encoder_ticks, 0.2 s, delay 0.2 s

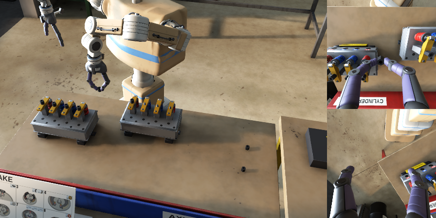R joints 143 43 -116 119 -83 37 69, 324 -306 298, 0 0 -100, 0 100 0, 126, tips 0 -74 146, 0 74 147. L joints 124 7 -108 103 -69 28 131, 353 98 222, 0 0 -100, -57 82 0, 10, tips 0 12 146, 0 -15 146. Torso joints 504. Base. Camera 953 1091 1142, -52 -51 -68, -70 71 1
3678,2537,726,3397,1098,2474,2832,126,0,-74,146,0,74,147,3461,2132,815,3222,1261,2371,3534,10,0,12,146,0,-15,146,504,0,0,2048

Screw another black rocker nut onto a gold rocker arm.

3677,2536,726,3397,1099,2473,2833,126,0,-74,146,0,74,147,3464,2110,866,3250,1245,2375,3708,0,0,-2,139,0,8,136,505,0,0,2048
